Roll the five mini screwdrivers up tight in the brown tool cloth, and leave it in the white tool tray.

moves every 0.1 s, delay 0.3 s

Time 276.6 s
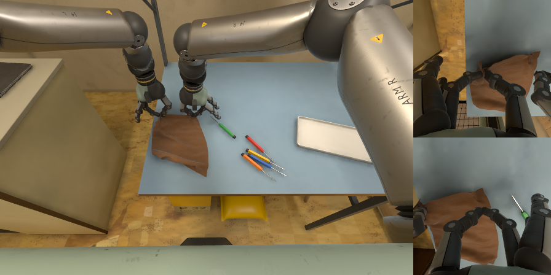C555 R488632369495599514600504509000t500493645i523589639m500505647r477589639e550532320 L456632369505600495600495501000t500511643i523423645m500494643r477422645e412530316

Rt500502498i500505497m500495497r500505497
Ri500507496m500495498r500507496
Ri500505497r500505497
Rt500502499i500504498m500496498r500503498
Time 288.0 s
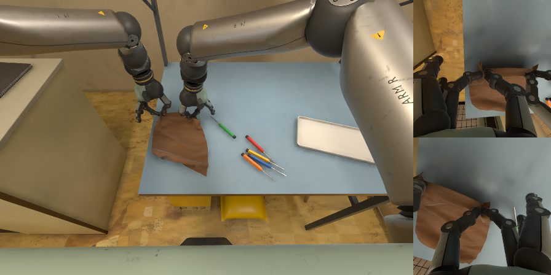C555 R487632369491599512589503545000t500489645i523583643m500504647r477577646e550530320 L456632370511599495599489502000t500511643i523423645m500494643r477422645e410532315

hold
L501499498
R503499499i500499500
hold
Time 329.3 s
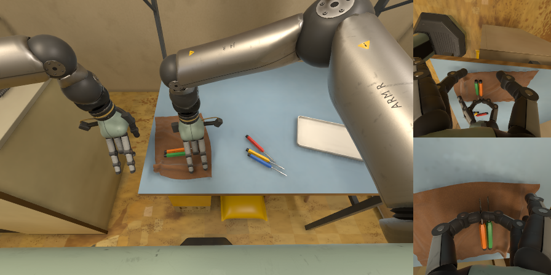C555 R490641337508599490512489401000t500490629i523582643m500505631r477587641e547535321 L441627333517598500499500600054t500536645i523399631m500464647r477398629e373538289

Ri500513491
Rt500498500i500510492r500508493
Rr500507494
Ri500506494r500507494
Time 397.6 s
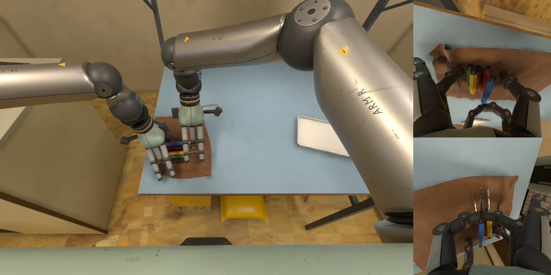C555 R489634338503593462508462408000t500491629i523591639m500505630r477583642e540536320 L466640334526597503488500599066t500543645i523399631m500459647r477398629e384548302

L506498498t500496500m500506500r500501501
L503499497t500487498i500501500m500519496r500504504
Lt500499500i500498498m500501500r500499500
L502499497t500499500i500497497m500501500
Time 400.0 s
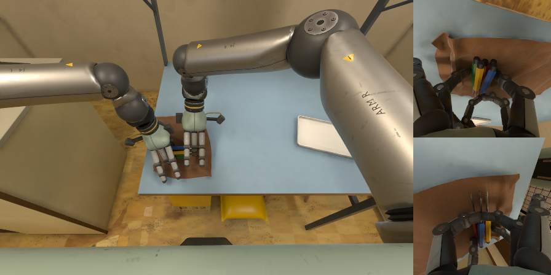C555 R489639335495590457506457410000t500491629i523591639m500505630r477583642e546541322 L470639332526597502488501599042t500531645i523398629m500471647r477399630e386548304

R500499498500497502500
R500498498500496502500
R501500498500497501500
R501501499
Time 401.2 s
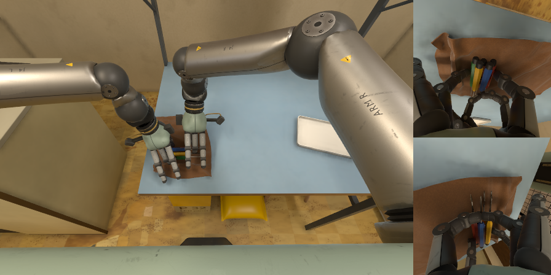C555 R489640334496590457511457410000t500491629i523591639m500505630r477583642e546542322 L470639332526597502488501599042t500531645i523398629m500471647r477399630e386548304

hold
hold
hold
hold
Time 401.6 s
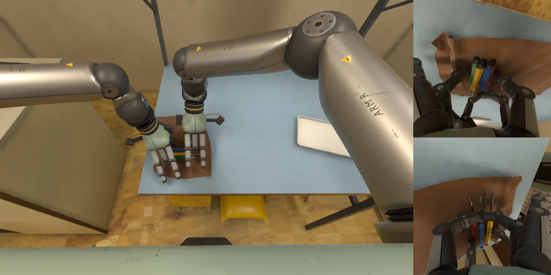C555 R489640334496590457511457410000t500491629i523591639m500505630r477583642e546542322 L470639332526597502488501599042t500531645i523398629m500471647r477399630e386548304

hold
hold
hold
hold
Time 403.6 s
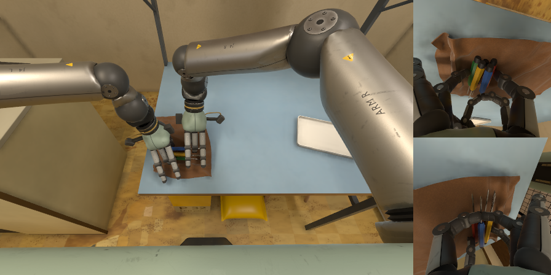C555 R489639334496590457511457410000t500491629i523591639m500505630r477583642e546541322 L470639332526597502488501599042t500531645i523398629m500471647r477399630e386548304

Li500502502r500500499
Lt500498499m500502499r500500499
Li500502502r500500499
Lt500499500i500502502
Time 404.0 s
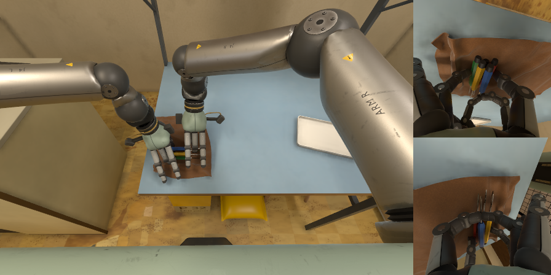C555 R489639334496590457511457410000t500491629i523591639m500505630r477583642e546541322 L470639332526597502488501599039t500529645i523398629m500473647r477399631e386548304

Lr500497497
Li500501500
Li500499499
Li500499499
hold
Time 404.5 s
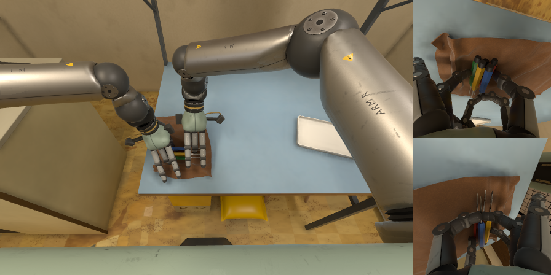C555 R489639334496590457511457410000t500491629i523591639m500505630r477583642e546541322 L470639332526597502488501599038t500528644i523400631m500473646r477403634e386548304

hold
R501499497500502499500
R501499496500504499500
R502499496500504500500
R502499496500504500500
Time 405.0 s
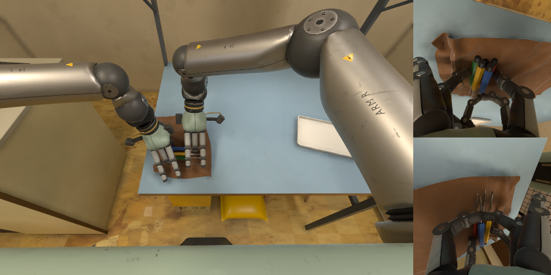C555 R489639334496590457511457410000t500491629i523591639m500505630r477583642e546541322 L470639332526597502488501599038t500528644i523402633m500473646r477404635e386548304

R501499496500505499500
R501499496500505499500
hold
R502500498
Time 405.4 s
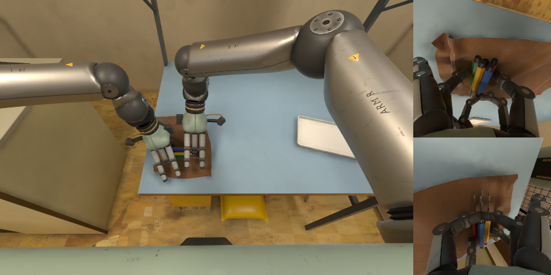C555 R489639333494590457506457410000t500491629i523591639m500505630r477583642e549542322 L470639332526597502488501599038t500528644i523402633m500473646r477404635e386548304

hold
R501500499
hold
hold
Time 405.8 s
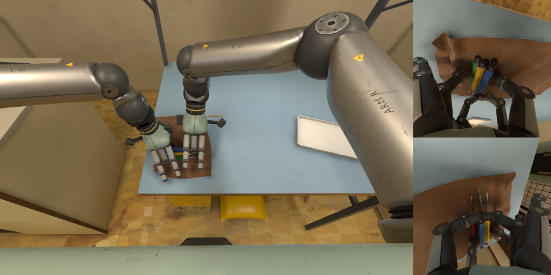C555 R489639332493590457501457410000t500491629i523591639m500505630r477583642e550542322 L470639332526597502488501599038t500528644i523402633m500473646r477404635e386548304

Rm500497498
Rt500501499m500499499
Rt500499500m500501500
hold
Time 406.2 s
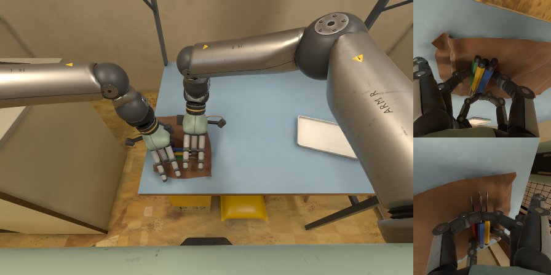C555 R489639332493590457501457410000t500491629i523591639m500505630r477583642e550542322 L470639332526597502488501599038t500528644i523402633m500473646r477404635e386548304

Rt500498500m500501500
Rt500498500m500502500
Rt500496500m500504500
Rt500493500i500504497m500508500r500506496
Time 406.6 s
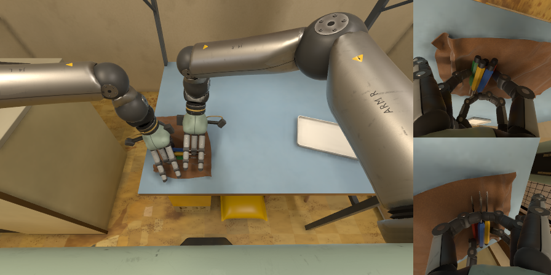C555 R489639332493590457501457410000t500490629i523591639m500506630r477583642e550542322 L470639332526597502488501599038t500528644i523402633m500473646r477404635e386548304

Ri500506495r500512493
Rt500496500i500508493r500513492
Rt500499500i500507494r500511492
Ri500507494r500509493
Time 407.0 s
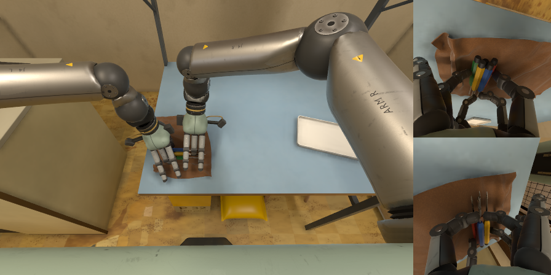C555 R489639332493590457501457410007t500486629i523592638m500510630r477585641e550542322 L470639332526597502488501599038t500528644i523402633m500473646r477404635e386548304

Rm500501500
Ri500506495
R501498499i500506495r500501499
R501497499
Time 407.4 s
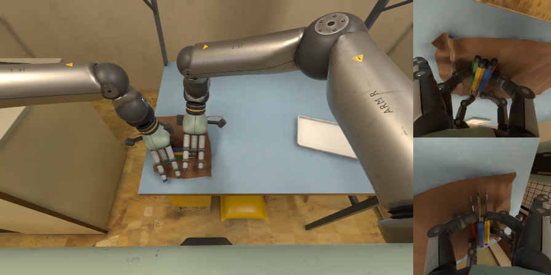C555 R489639332493590457501457410012t500484629i523596635m500514630r477600632e550542322 L470639332526597502488501599038t500528644i523402633m500473646r477404635e386548304

R501495499
R501493498i500502498r500502498
R501491498501500500500
R502491499506499500500
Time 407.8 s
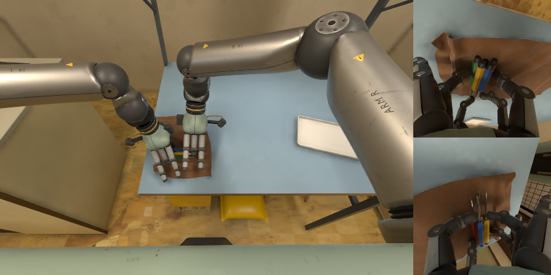C555 R489639332493590457501457410013t500484629i523601630m500514631r477601631e550542322 L470639332526597502488501599038t500528644i523402633m500473646r477404635e386548304

R503491499512497500500i500502498
R503491499514496500500
R503491499514496501500
R503491499514496501500
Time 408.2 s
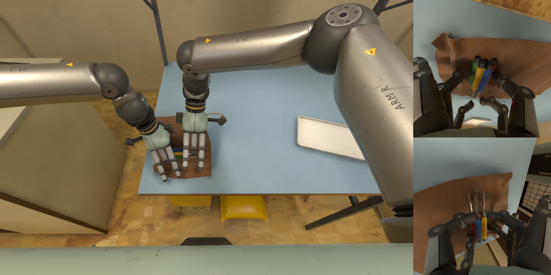C555 R489635332494593463502463407013t500484629i523601631m500515631r477600631e553539322 L470639332526597502488501599038t500528644i523402633m500473646r477404635e386548304

R503491499514497500500
R503491499514497500500
R503492499513497501500e506486496
R502495499508498501500
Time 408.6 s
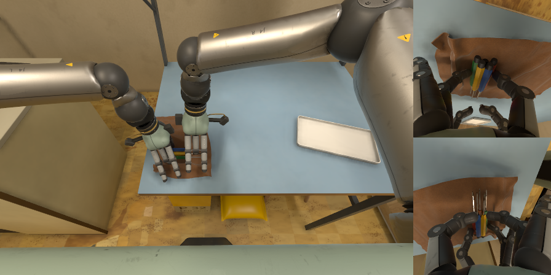C555 R490632333495598483508483402013t500484629i523601631m500515631r477600631e559534321 L470639332526597502488501599037t500528644i523402633m500473646r477404635e386548304

R502497499503499500500
R501499499
Lm500501500
hold
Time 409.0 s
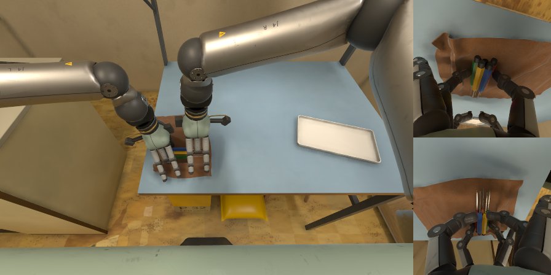C555 R491629333495600498511498401013t500484629i523601631m500515631r477600631e562528320 L470639332526597502488501599037t500528644i523402633m500473646r477404635e386548304

hold
Rt500498502m500502502
Rt500486512m500514511
Rt500467518m500536518
Rt500451516m500549515
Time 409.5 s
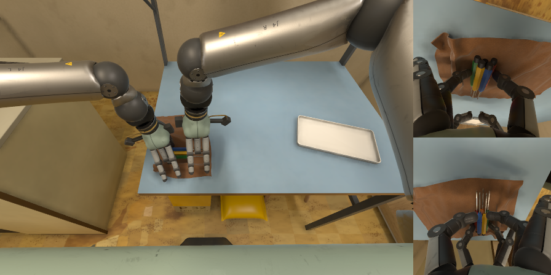C555 R491629333495600498512498401013t500484629i523601631m500515631r477600631e561527320 L470639332526597502488501599037t500528644i523402633m500474646r477404635e386548304

Rt500454507m500545506
Rt500466499m500529498
Rt500481496
hold
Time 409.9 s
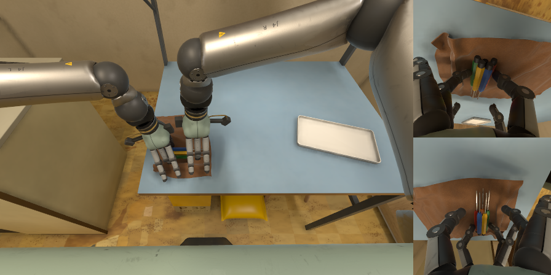C555 R491629333495600498512498401085t500450648i523601631m500553649r477600631e561528320 L470639332526597502488501599037t500528644i523402633m500474646r477404635e386548304

hold
Rt500502499i500502498m500496500r500502498
Rt500506500m500493500
Rt500509500m500490500
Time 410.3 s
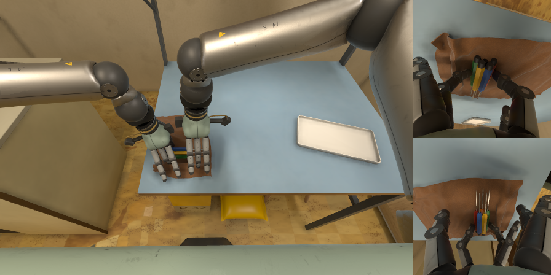C555 R491629333495600498512498401126t500425645i523601631m500573646r477601631e561528320 L470639332526597502488501599037t500528644i523402633m500474646r477404635e386548304

Rt500511500m500489500
Rt500510500m500489500
Rt500508500m500489500
Rt500506499m500489500
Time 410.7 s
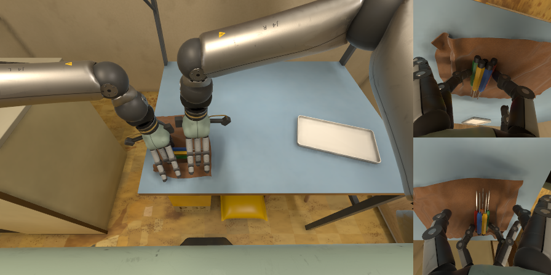C555 R491629333495600498512498401115t500432645i523600631m500565647r477600632e561528320 L470639332526597502488501599037t500528644i523402633m500474646r477404635e386548304

Rt500506499m500488500
Rt500506499m500488500
Rt500508500m500488500
Rt500509500m500488500
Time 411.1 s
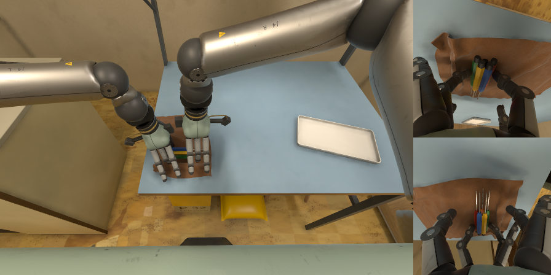C555 R491629333495600498512498401095t500441646i523600631m500553647r477600632e561528320 L470639332526597502488501599037t500528644i523402633m500474646r477404635e386548304

Rt500509500m500488500
Rt500509500m500488500
Rt500509500m500495500
Rt500509500m500495500
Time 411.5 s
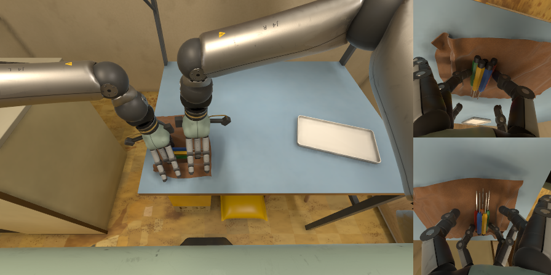C555 R491629333495600498512498401071t500449645i523600631m500538647r477600632e561528320 L470639332526597502488501599037t500528644i523402633m500474646r477404635e386548304

Rt500509500m500497500
Rt500510500
Rt500511500m500498500
Rt500503499i500502498m500493498r500502498
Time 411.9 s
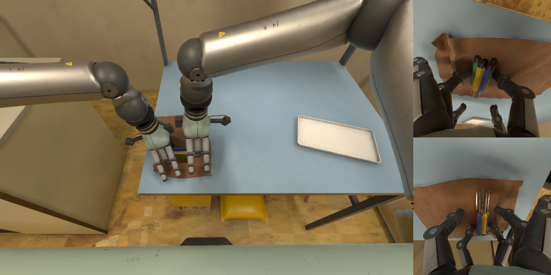C555 R491629333495600498512498401053t500458645i523600631m500530647r477600632e561528320 L470639332526597502488501599037t500528644i523402633m500474646r477404635e386548304

Rt500511497i500499500m500481494r500500499
Rt500502500i500502498m500501500r500503497
Rm500503501
Rt500501501i500504496m500510503r500504496
